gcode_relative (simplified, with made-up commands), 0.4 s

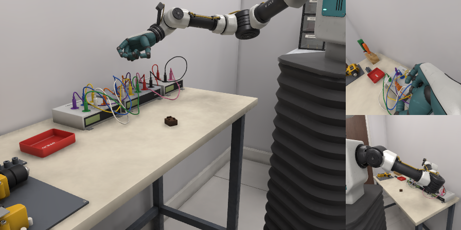R 534 -402 183, 29 76 -59, 94 -34 2, 25, tips 16 19 107, 16 75 107, 6 44 74, -10 40 66, -22 39 60. Base. Camera 758 763 390, -28 -90 -33, -95 30 -1

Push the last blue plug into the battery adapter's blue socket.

G91 G1 X1.5 Y-0.3 Z-1.6 A0.0 B0.0 C0.0 S25.4
